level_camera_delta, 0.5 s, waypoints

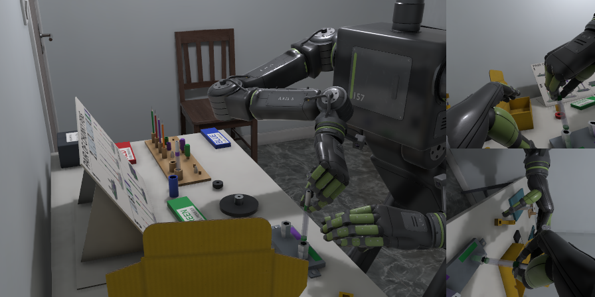R 166 462 784, -61 76 -24, 37 0 -93, 0, tips 15 37 124, 16 58 125, 6 44 66, -9 40 59, -20 39 56. L 220 478 696, -72 61 32, 69 66 30, 96, tips 15 12 123, 21 -106 124, 4 -106 125, -13 -107 122, -28 -104 102. Base. Camera 600, 0 40 92, 100 1 0

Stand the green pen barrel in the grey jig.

R497506502497501497501t501513495i502488495m500500500r500500499l500501501 B500500500
